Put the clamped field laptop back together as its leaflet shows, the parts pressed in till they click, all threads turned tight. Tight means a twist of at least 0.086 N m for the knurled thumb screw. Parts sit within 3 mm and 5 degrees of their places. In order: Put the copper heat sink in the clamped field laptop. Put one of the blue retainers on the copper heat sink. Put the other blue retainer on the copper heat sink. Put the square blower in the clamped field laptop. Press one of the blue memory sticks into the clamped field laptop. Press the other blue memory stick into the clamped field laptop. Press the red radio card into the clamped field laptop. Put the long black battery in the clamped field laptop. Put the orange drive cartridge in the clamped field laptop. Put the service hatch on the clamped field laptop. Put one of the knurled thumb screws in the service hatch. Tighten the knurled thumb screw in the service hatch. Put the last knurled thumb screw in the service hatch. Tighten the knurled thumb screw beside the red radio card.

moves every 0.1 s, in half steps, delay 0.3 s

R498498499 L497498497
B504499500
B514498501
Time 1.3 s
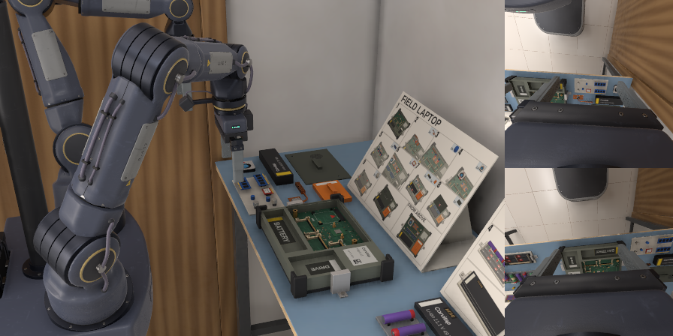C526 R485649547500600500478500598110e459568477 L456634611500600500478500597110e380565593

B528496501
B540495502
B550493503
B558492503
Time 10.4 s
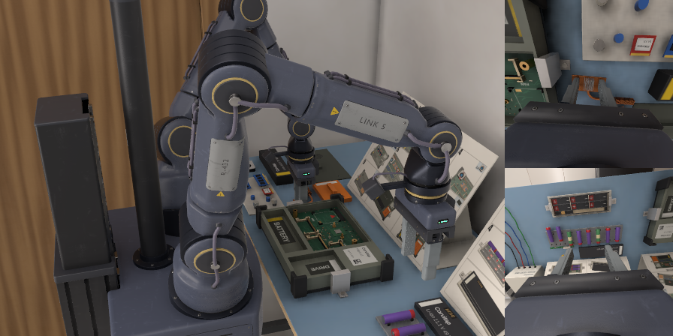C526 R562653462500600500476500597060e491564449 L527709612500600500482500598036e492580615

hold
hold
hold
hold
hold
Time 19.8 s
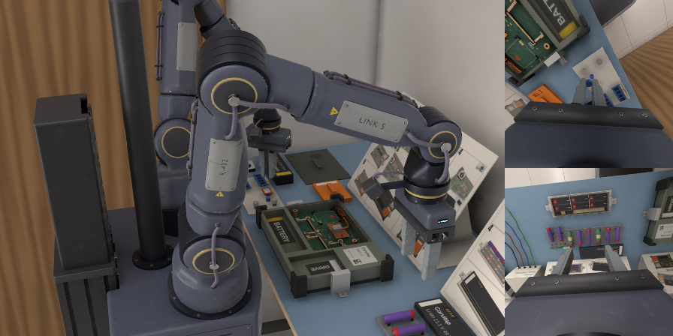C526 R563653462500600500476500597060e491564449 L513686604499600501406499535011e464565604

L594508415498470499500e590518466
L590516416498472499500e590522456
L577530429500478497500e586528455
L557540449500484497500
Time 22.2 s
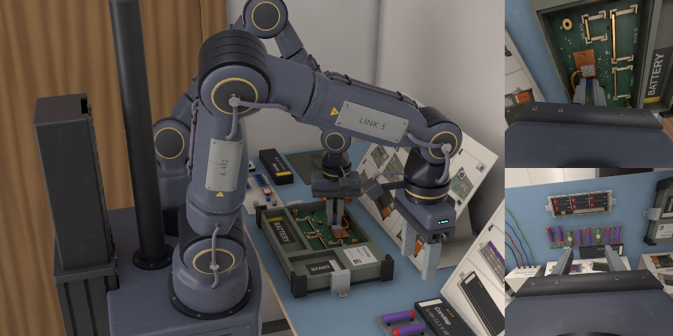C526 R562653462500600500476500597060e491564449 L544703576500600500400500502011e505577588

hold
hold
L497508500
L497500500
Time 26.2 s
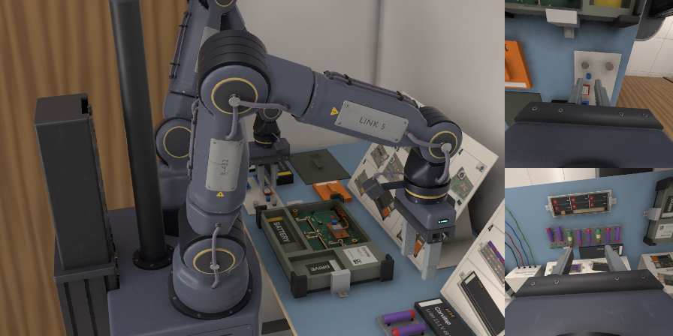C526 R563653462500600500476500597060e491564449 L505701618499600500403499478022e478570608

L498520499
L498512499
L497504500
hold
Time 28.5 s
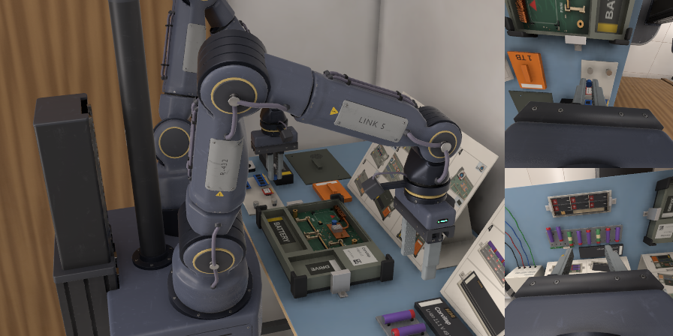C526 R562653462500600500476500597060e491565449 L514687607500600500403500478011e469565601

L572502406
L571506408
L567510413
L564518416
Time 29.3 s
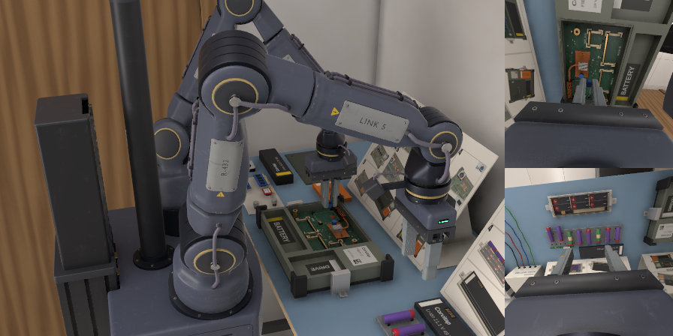C526 R563653462500600500476500597060e491565449 L543689568499600500403499477011e497571583

L499526502
hold
hold
L499498502
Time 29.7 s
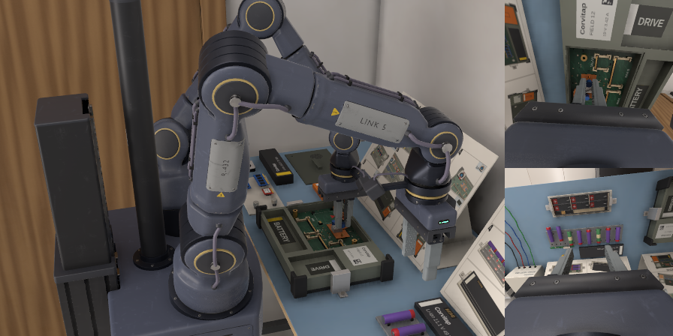C526 R563653462500600500476500597060e491565449 L547698563500600500403500477011e504576579

hold
L499506502
L499512502
L500514500
L500514500
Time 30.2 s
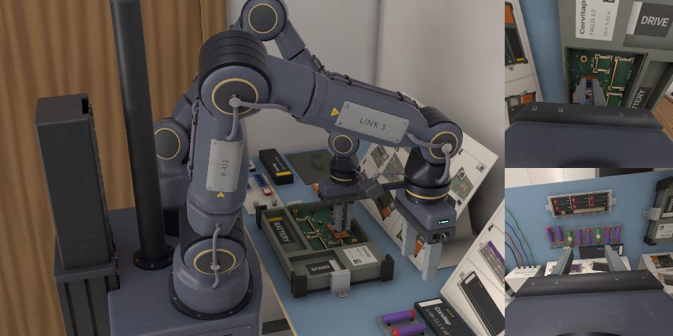C526 R563653462500600500476500597060e491565449 L547699564500600500403500477011e505576579

L497510500
L497506500
L497508500
L498510499
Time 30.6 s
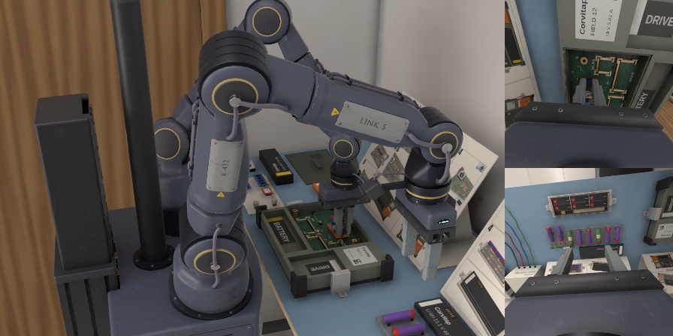C526 R563653462500600500476500597060e491565449 L548702564500600500403500477011e507578578

L498510499
L498514499
hold
hold
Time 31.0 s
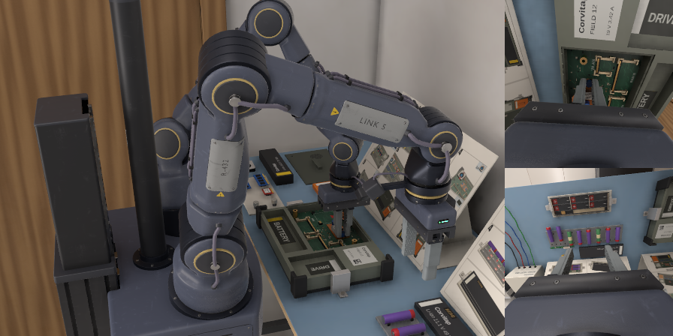C526 R562653462500600500476500597060e491564449 L547703564500600500403500477011e507578577

hold
L498506499
L498500499
L498496499
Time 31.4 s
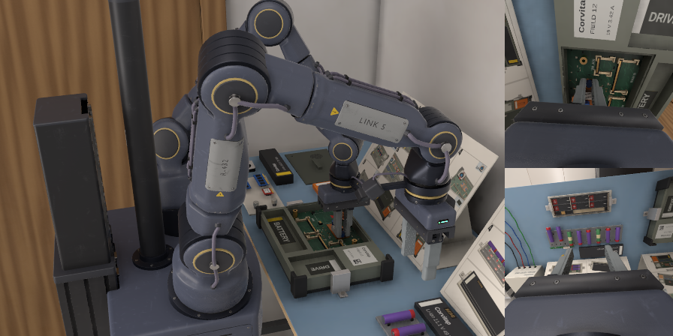C526 R562653462500600500476500597060e491565449 L547703564500600500403500477011e507578577

L498494499
hold
hold
L498494499500500500510
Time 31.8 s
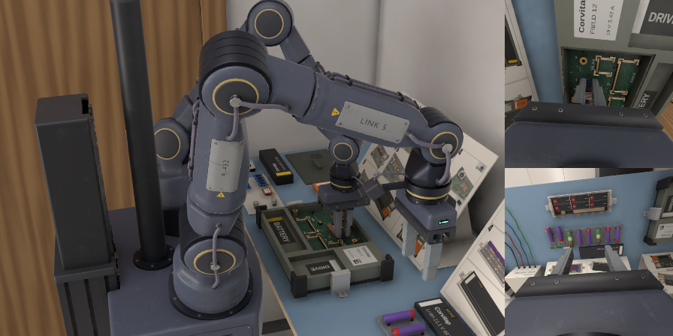C526 R563653462500600500476500597060e491565449 L547703564500600500403500477011e507578577

L498494499500500500508
hold
hold
hold
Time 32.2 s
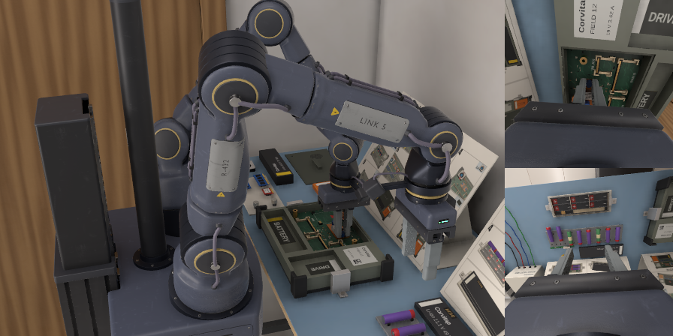C526 R563653462500600500476500597060e491565449 L547703564499600501403500477011e507578577

hold
hold
hold
hold
hold
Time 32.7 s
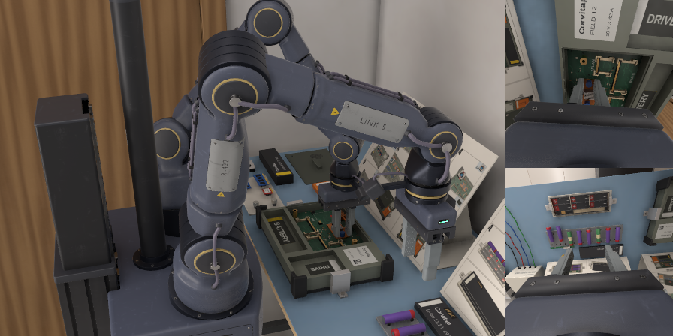C526 R563653462500600500476500597060e491565449 L547702563500600500403500477019e507578577

L497498503
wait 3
L497472500
L495444506498500499540
L480436533498500499540e446466538
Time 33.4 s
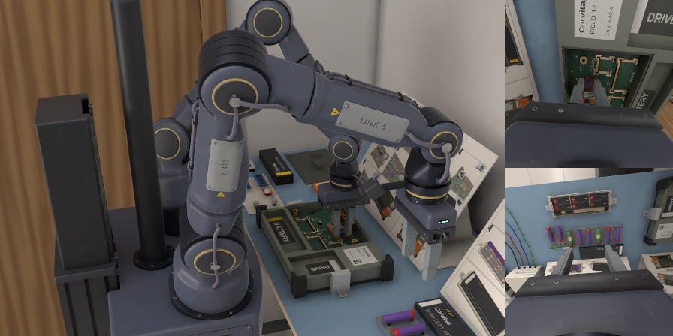C526 R563653462500600500476500597060e491565449 L547702564499600500403500477019e507578578

L464450561500500500540e443468551
L450462589502500501540e436472559
L443476601500500500540
L440486604500500500535
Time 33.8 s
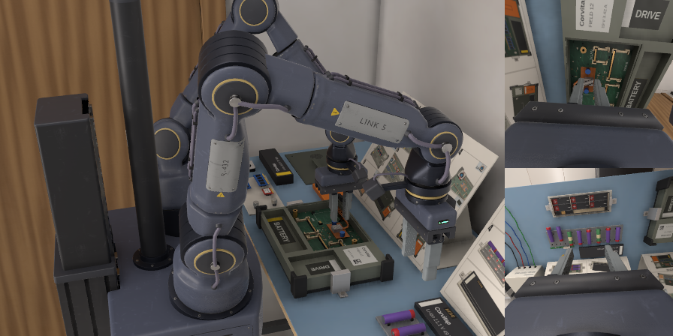C526 R563653462500600501476499597060e491564449 L544691570500600500403500477023e496571585

L439490605
L439494605
L437496607
L437498607
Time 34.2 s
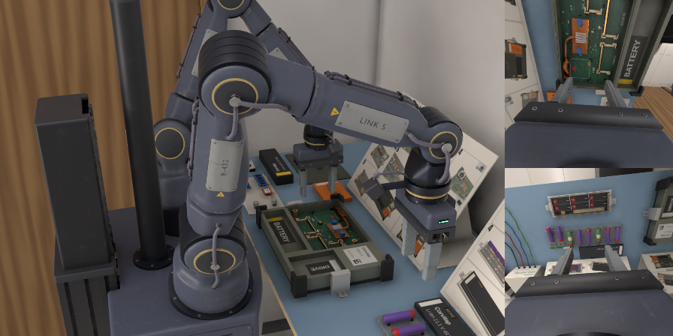C526 R563653462500600501476499597060e491565449 L532687592501600500403500477072e482567597

L439498608
L440498607
L440500607
L437502607
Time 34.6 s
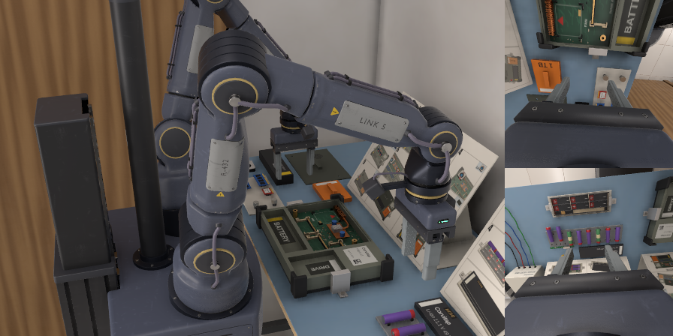C526 R563653462500600501476499597060e491565449 L519686615501600500403500477072e471567605

L440502604
L439504608
L439508605502502501500
L440512601
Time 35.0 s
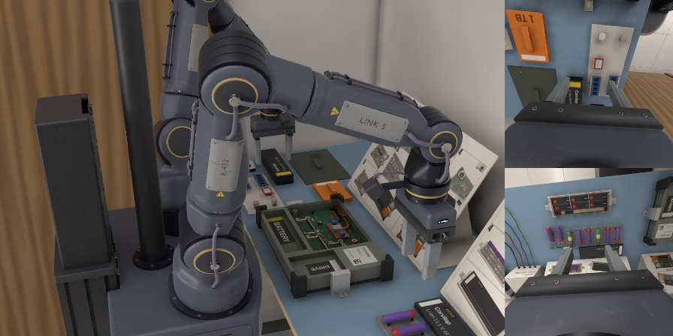C526 R563653462500600500476500597060e491565449 L507687638500600500403500477072e466568610

L444518597
L453528583
L463536565
L477540536
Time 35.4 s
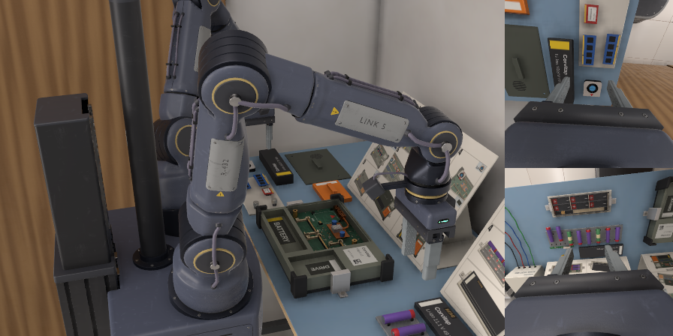C526 R563653462500600500476500597060e491565449 L495690661500600500403500477072e467572617

L491538511
L498526499
hold
hold
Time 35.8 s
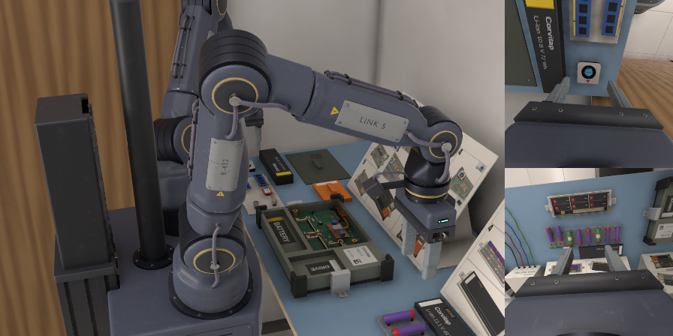C526 R562653462500600500476500597060e491565449 L489698670500600500403500478072e471578625

hold
hold
hold
hold
L500498497
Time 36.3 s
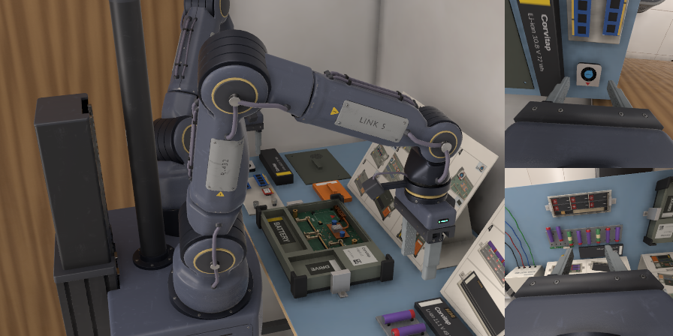C526 R562653462500600500476500597060e491565449 L490699670500600500403500477072e471578625

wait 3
L498514499
L498528499
L498534499
L500530497
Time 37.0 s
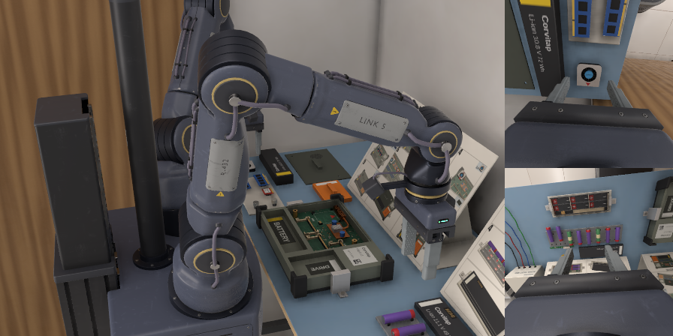C526 R562653462500600500476500597060e491565449 L490699669500600500403500477072e472579626

L498524499
L498520499
L500512500
L498504499
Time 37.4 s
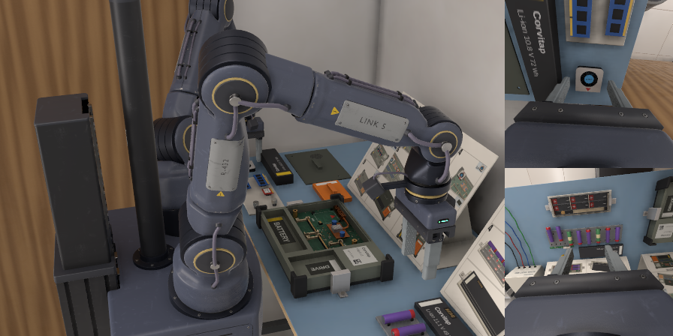C526 R563653462500600500476500597060e491565449 L490707669500600500403500477072e475583629

L498500499
hold
L498498499500500500460
L498498499500500500460
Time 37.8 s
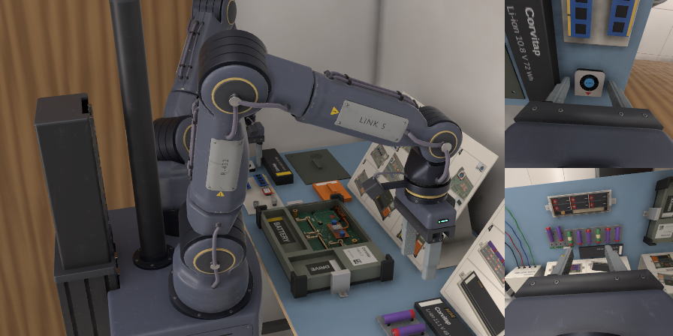C526 R562653462500600500476500597060e491565449 L490709669500600500403500477072e475584630

L498498499500500500460
hold
L498498499500500500460
L498500499500500500490
L500498500501500498490
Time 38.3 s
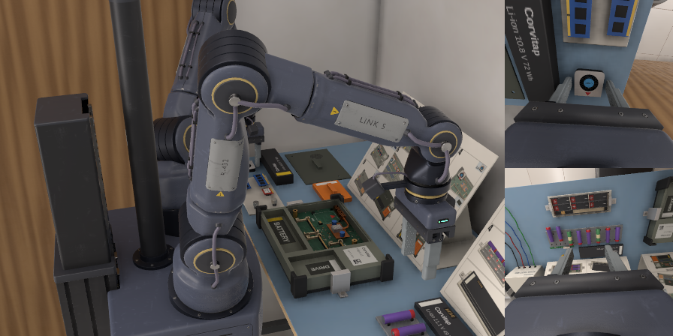C526 R562653462500600500476500597060e491565449 L490709669500600500403500477053e475584630

L500498500501500498490
L498500499
hold
hold
hold
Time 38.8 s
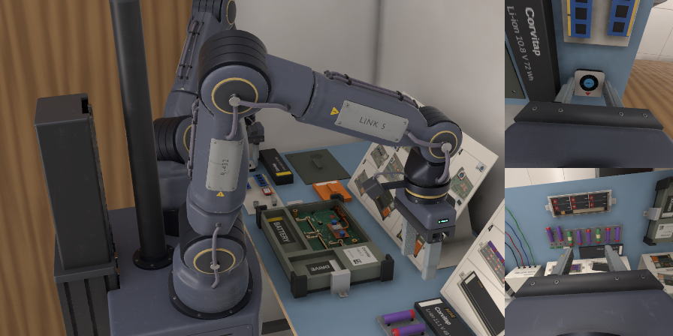C526 R562653462500600500476500597060e491565449 L490709669500600501403500477053e475584630

hold
L498472499
L498442499
L501416496500504500500
L505408485499512502500
L526422454499524502500
L549448421500536500500
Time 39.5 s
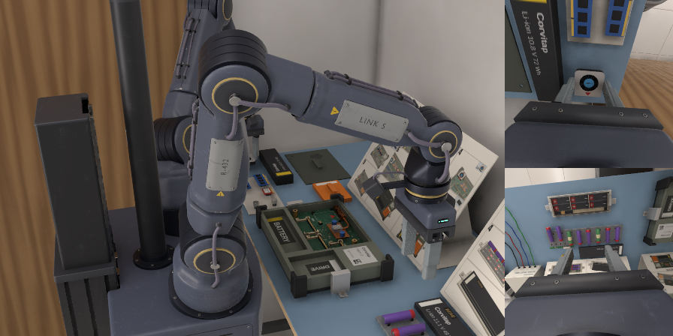C526 R562653462500600500476500597060e491565449 L490699669500600501402500479053e471578625

L561472405500546500500
L563482399498552499500
L562488397498556499500
L562492397500558500500
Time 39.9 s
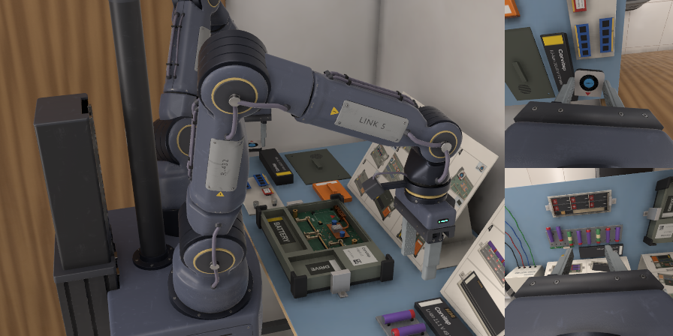C526 R563653462500600500476500597060e491565449 L499687655500600501400500503053e465570614

L563496399500560500500
L563498399499562502500
L562500400497562500500
L563502396498562499500e535506499
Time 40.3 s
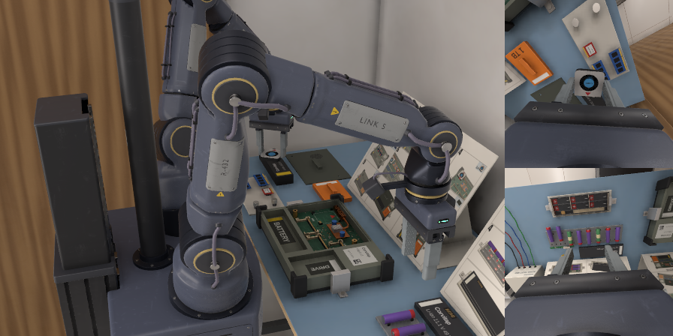C526 R563653462500600500476500597060e491565449 L514685630500600501414500550053e466568610

L563504396498560499500
L563506399498556499500
L560512402498550499500
L558518405501544498500
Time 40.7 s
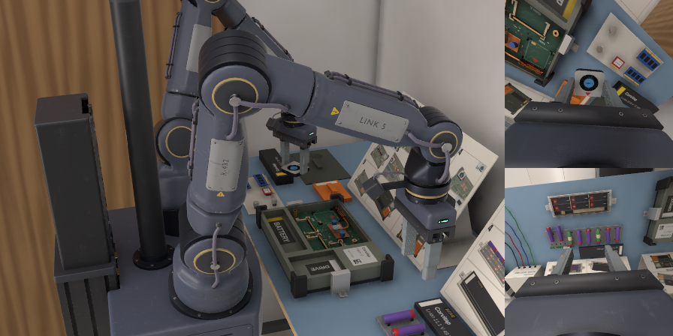C526 R562653462500600500476500597060e491564449 L526686611500600500440500580053e474569608

L549530421501534498500
L537540442498524499500
L518544470498514499500
L505542491498506499500
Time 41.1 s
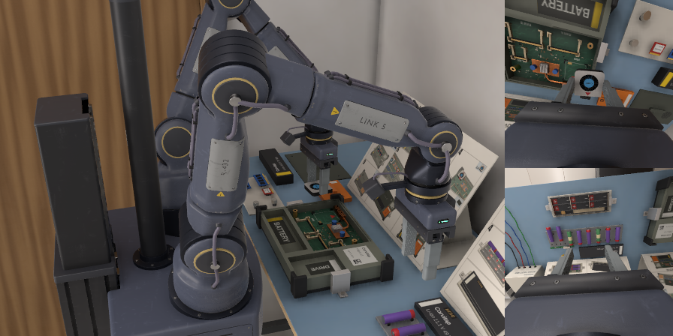C526 R563653462500600500476500597060e491564449 L539690591500600501469499595053e488572604

L497526500
L496508502500500500500
hold
hold
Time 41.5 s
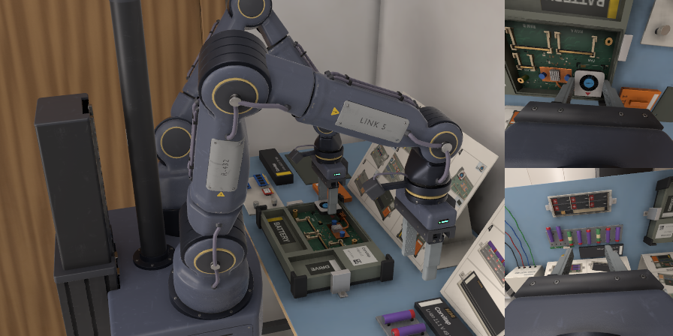C526 R563653462500600500476500597060e491564449 L541698587500600500476500597053e497577603

hold
hold
L499498502
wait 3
L497510500
L497520500
L497522500
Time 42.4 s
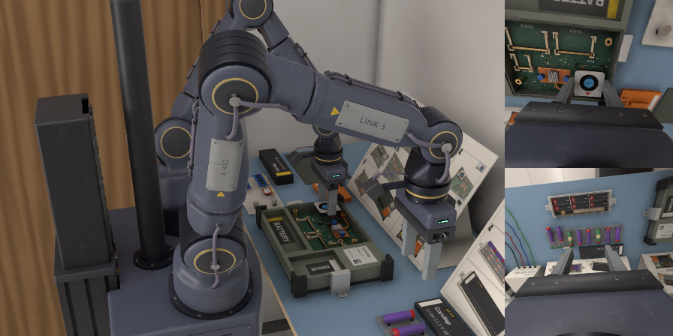C526 R563653462500600500476500597060e491564449 L541698587500600500476500597053e497577603

L500518500
L497512500
L499508502
L497510500
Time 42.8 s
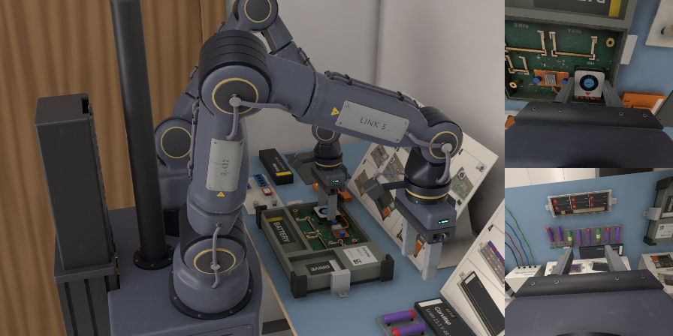C526 R563653462500600500476500597060e491564449 L541703587500600500476500597053e500579603

L497514500
L497520500
L499526502
L500526500
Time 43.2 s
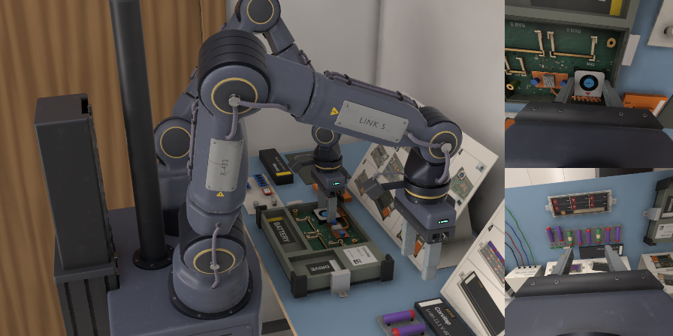C526 R562653462500600500476500597060e491564449 L541703587500600500476500597053e501579602

hold
hold
L497512500
L497500500
L497496500
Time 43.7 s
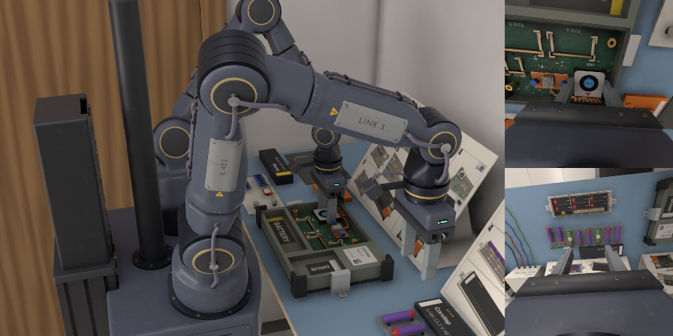C526 R562653462500600501476500597060e491564449 L541704587500600500476500597053e501579602

L498494499
hold
hold
hold
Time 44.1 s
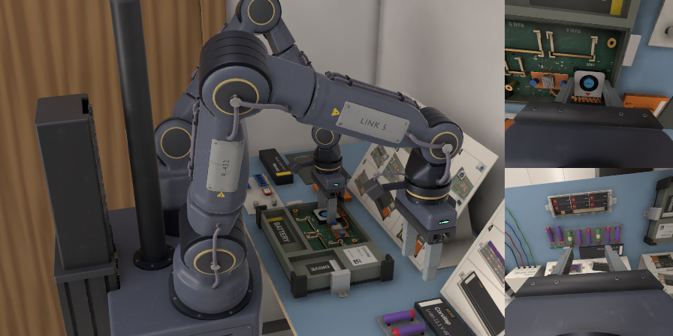C526 R563653462500600500476500597060e491565449 L541704587500600500476500597053e501579602

L500494500500500500510
L500494500500500500505
hold
hold
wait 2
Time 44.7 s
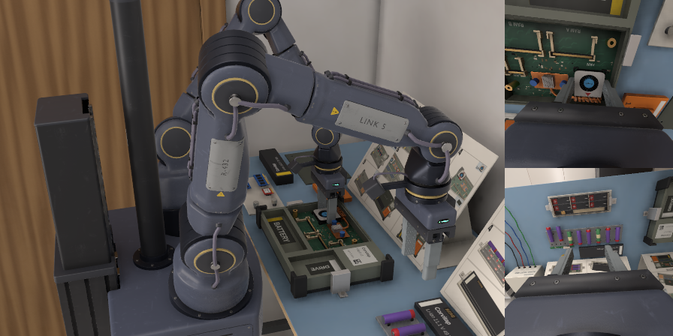C526 R563653462500600500476500597060e491564449 L541704587500600500476500597055e501579602

hold
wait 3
L496500499
hold
hold
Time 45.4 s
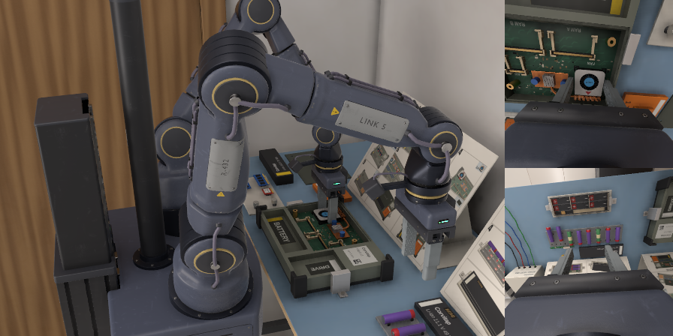C526 R563653462500600500476500597060e491564449 L541703587500600500476500597058e501579602

hold
L499468502
L493438505500494500477
L474428525498478499500
L448436548500460500500
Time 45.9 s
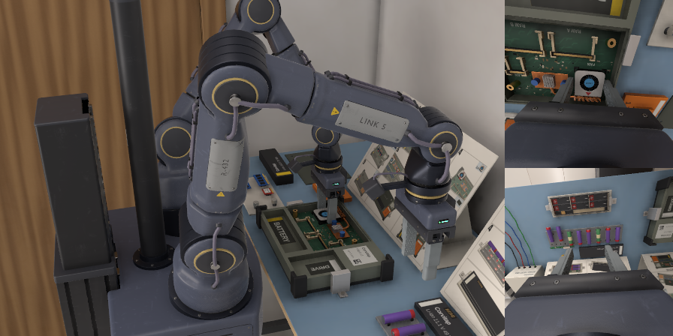C526 R563653462500600500476500597060e491564449 L541703587500600500476500597058e499578602

L426456571500444500500
L412476585500430500500
L406490588499422502500
L406494588499416502500
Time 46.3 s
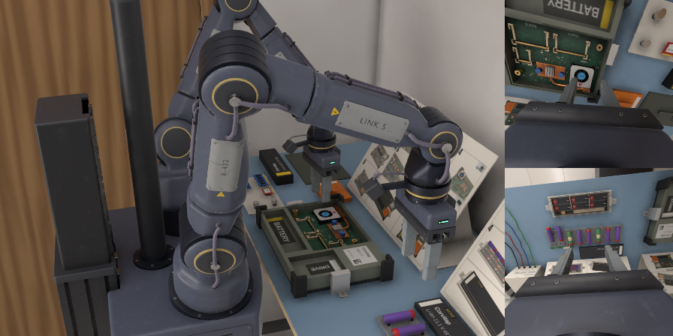C526 R562653462500600501476499597060e491564449 L531688597501600500450500587035e481569605

L409498588500414500500
L410502586502416501500
L406508588500418503500
L410512586500426500500
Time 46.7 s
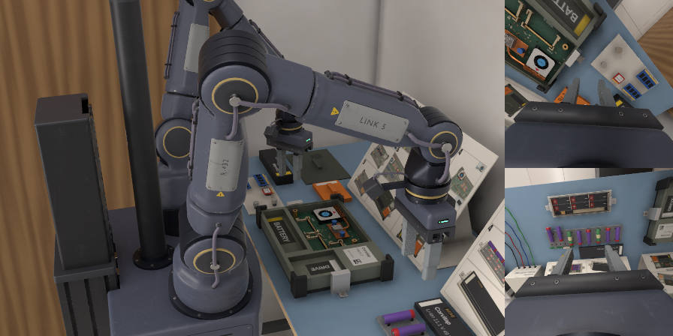C526 R562653462500600500476500597060e491564449 L515686613501600499414501550035e465566607

L422522576500442500500
L433530563502454501500
L459540539502472501500
L480542517502484501500
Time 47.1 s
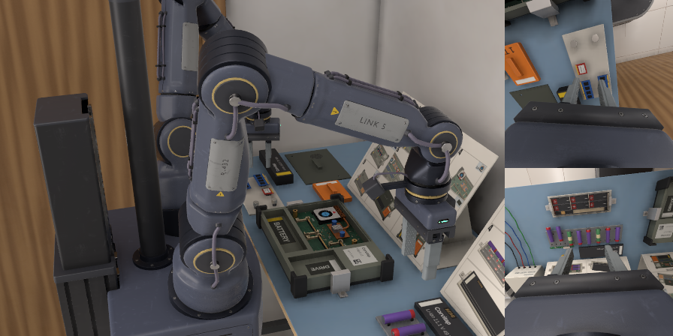C526 R563653462500600500476500597060e491564449 L496689632501600499400501495035e459566608

L493526505
L497508500
hold
hold
